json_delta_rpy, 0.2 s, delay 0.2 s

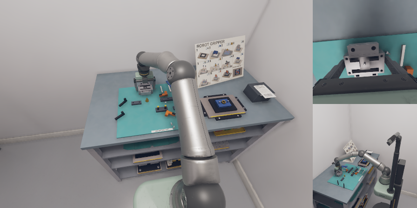R 707 109 41, 0 0 -100, 0 -100 0, 110. Base. Head -9 49. Camera 10 138 660, 65 -10 -75, -15 -99 0

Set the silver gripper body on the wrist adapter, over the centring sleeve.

{"arm": {"position": {"x": 0.0, "y": 0.4, "z": -0.4}}}
